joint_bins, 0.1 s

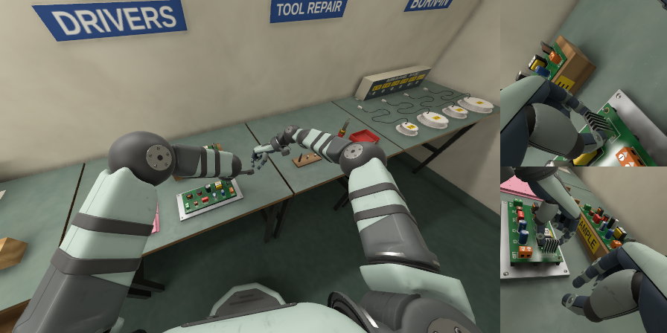R joints 98 22 39 51 -14 -58 -54, 599 -108 107, -32 30 -90, 48 87 12, 4, tips 13 27 104, 13 51 106, 6 37 62, -9 34 55. L joints 116 -13 34 84 44 3 22, 577 23 67, 0 0 -100, -97 -25 0, 11, tips 13 -23 104, 12 -57 105, 5 -38 53, -8 -36 47. Torso joints 721. Base. Camera 133 -13 651, 65 -9 -76, -14 -99 0

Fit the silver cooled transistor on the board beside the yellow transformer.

128 128 128 128 128 128 128 13 128 128 128 128 128 128 128 128 128 128 128 128 128 128 128 128 128 128 128 0 128 128 128 128 128 128 128 128 128 128 128 128 128 128 128 128
